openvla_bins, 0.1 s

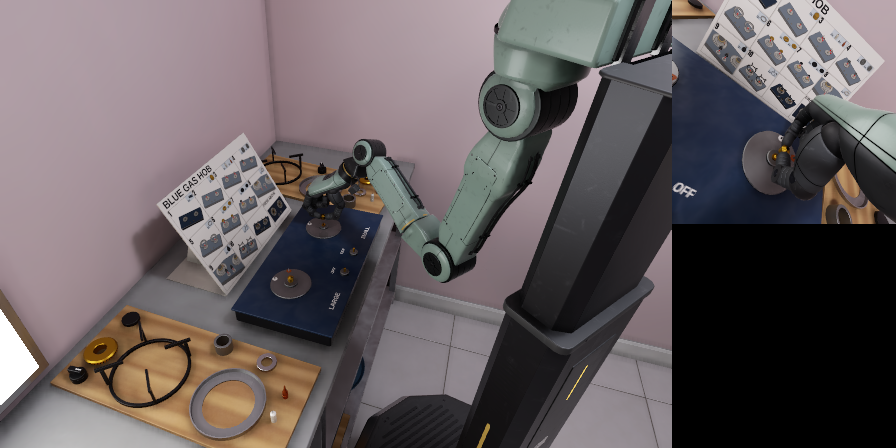R -38 -17 1294, -1 80 60, -95 -20 24, 2, tips 22 40 128, 25 69 130, 8 54 76, -13 52 68. Base. Camera 865, 1 -80 -61

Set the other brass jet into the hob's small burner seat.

128 131 131 127 128 128 0 128 128 128 128 128 128 128 128 128 128 128 128 128 128 128
